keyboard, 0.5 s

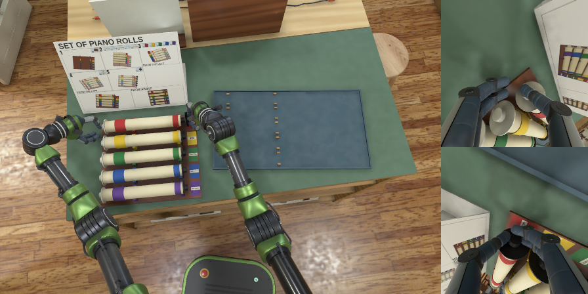R -116 1148 476, -37 90 24, 42 40 -82, 9, tips 0 -16 145, 12 3 145, -12 17 147. L -481 1158 427, 38 90 22, 50 -40 77, 17, tips 0 18 146, 12 -17 146, -12 -16 147. Base. Camera 1194, 0 95 30, 100 0 0

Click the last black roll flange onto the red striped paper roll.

R> a5 f1 j2 x9 L> x1
